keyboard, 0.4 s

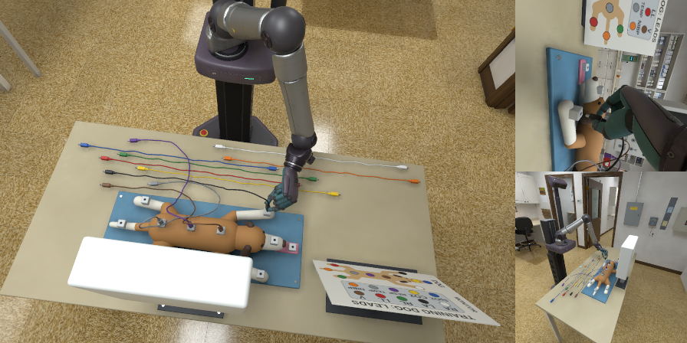R 93 971 354, -73 59 -36, 40 -7 -92, 2, tips 17 35 124, 16 59 126, 7 45 63, -10 43 57, -22 42 51. Base. Camera 1079, 5 90 44, 100 -5 0

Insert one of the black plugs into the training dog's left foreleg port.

> d1 f11 x2
